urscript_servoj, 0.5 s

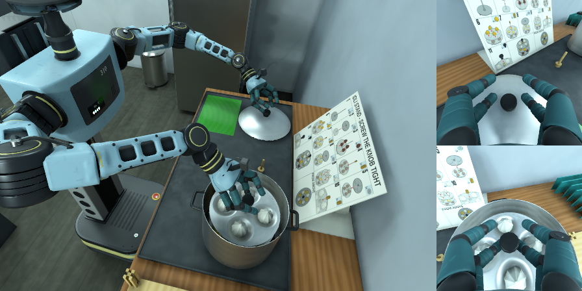R joints 121 38 -123 98 -119 58 -7, 655 -201 1001, 76 -13 -64, -17 -99 0, 40, tips 19 -28 131, 19 28 131, -19 14 129, -19 -15 129. L joints 65 68 -73 84 -59 28 -136, 648 319 913, 72 -50 -47, -57 -82 0, 41, tips 19 29 131, 19 -29 131, -19 -29 131, -19 29 131. Torso joints 617. Base. Camera 631 -539 1556, -14 66 -74, 96 27 5
servoj([2.1085, 0.6624, -2.1405, 1.7161, -2.0839, 1.0076, -0.1279]) # right
rq_move(164) # right
set_thumb([0.019, -0.028, 0.131]) # right
set_index([0.019, 0.028, 0.131]) # right
set_middle([-0.019, 0.014, 0.129]) # right
set_ring([-0.019, -0.015, 0.129]) # right
servoj([1.1381, 1.1954, -1.2770, 1.4723, -1.0223, 0.4866, -2.3732]) # left
rq_move(161) # left
set_thumb([0.019, 0.029, 0.131]) # left
set_index([0.019, -0.029, 0.131]) # left
set_middle([-0.019, -0.029, 0.131]) # left
set_ring([-0.019, 0.029, 0.131]) # left
set_torso([0.617])
set_base([0.000, 0.000, 0.0000])

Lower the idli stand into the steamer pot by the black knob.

servoj([2.1058, 0.6629, -2.1413, 1.7211, -2.0868, 1.0100, -0.1235]) # right
rq_move(161) # right
set_thumb([0.019, -0.029, 0.131]) # right
set_index([0.019, 0.029, 0.131]) # right
set_middle([-0.019, 0.015, 0.129]) # right
set_ring([-0.019, -0.016, 0.129]) # right
servoj([1.0848, 1.1659, -1.2592, 1.4325, -0.9840, 0.4685, -2.4432]) # left
rq_move(159) # left
set_index([0.019, -0.030, 0.131]) # left
